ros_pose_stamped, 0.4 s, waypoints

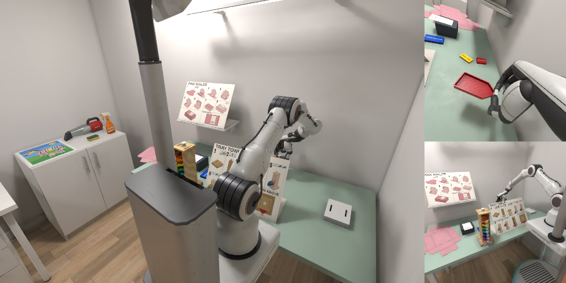R 739 150 918, -16 7 -99, 43 90 -1, 2, tips 24 49 154, 26 82 156, 9 62 93, -14 58 84, -31 58 76. Base. Camera -332 -283 1561, 66 62 -42, 66 -75 -5
pose: {position: {x: 0.7391, y: 0.1503, z: 0.9176}, orientation: {x: -0.220, y: -0.972, z: -0.017, w: 0.085}}
gripper: {position: 0.0020}
thumb: {thumb_x: 0.0242, thumb_y: 0.0487, thumb_z: 0.1537}
index: {index_x: 0.0255, index_y: 0.0824, index_z: 0.1563}
middle: {middle_x: 0.0092, middle_y: 0.0617, middle_z: 0.0935}
ring: {ring_x: -0.0139, ring_y: 0.0581, ring_z: 0.0837}
little: {little_x: -0.0306, little_y: 0.0579, little_z: 0.0755}
base: {forward: 0.0000, left: 0.0000, turn_left: 0.000}

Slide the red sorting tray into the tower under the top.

pose: {position: {x: 0.6891, y: 0.1751, z: 1.0015}, orientation: {x: -0.362, y: -0.928, z: -0.030, w: 0.084}}
gripper: {position: 0.0000}
thumb: {thumb_x: 0.0258, thumb_y: 0.0625, thumb_z: 0.1476}
index: {index_x: 0.0278, index_y: 0.0685, index_z: 0.1490}
middle: {middle_x: 0.0092, middle_y: 0.0626, middle_z: 0.0892}
ring: {ring_x: -0.0148, ring_y: 0.0595, ring_z: 0.0794}
little: {little_x: -0.0306, little_y: 0.0589, little_z: 0.0725}
